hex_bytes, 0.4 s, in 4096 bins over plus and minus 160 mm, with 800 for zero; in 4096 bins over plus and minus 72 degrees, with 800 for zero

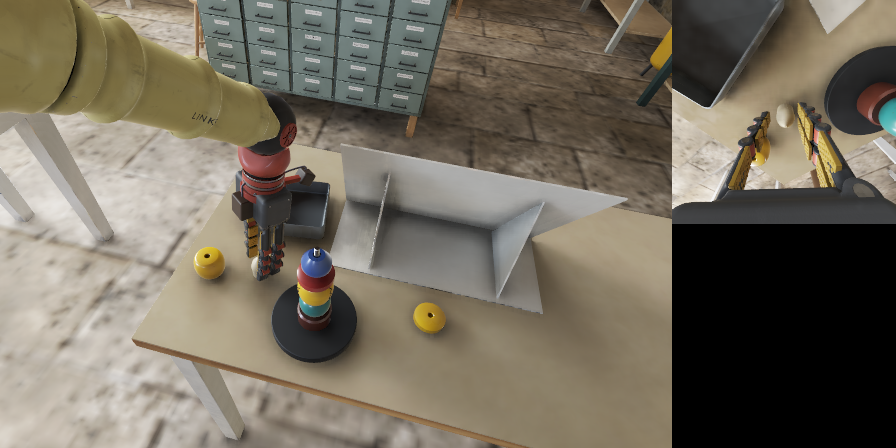R -107 562 409, -10 99 -9, 63 0 -78, 45. Camera 604, 5 74 67, 100 -6 0

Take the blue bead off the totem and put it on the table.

7D680A708800800800A7C
